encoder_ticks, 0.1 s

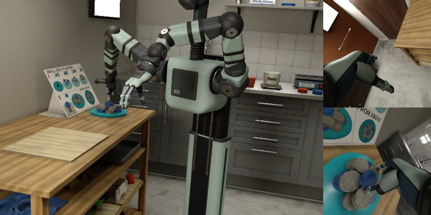R joints 150 48 -89 106 -2 0 50, -13 -685 88, 0 2 -100, -66 -75 -1, 40, tips 13 4 105, 13 75 106, 6 36 56, -9 35 50. L joints 146 17 54 107 56 -9 -4, 515 84 278, 0 0 -100, -100 0 0, 81, tips 13 10 103, 18 -89 104, 3 -89 105, -11 -90 102. Torso joints 722. Base. Camera 1334 951 549, -73 -65 -23, -68 73 6
3757,2589,1035,3259,2024,2048,2611,40,13,4,105,13,75,106,6,36,56,-9,35,50,3705,2247,2662,3263,2689,1948,2005,81,13,10,103,18,-89,104,3,-89,105,-11,-90,102,722,0,0,2048

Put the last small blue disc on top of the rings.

3773,2521,989,3296,1995,2016,2590,52,13,-6,105,13,85,106,6,36,61,-9,34,54,3705,2248,2661,3263,2689,1948,2004,81,13,10,103,18,-89,104,3,-89,105,-11,-90,102,722,0,0,2048
